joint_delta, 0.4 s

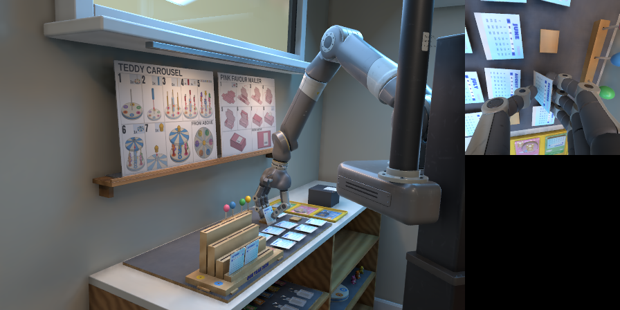R joints -4 52 7 97 -7 26 -37, 659 121 54, 14 11 -98, 76 62 18, 13, tips 0 -22 175, 30 14 177, 0 14 177, -30 14 177. Torso joints 801. Base. Camera -671 697 478, 94 -30 -14, -30 -95 3

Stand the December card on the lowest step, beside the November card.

R502472496525494517495491t500504501i500494501m500494501r500495501 B500500500
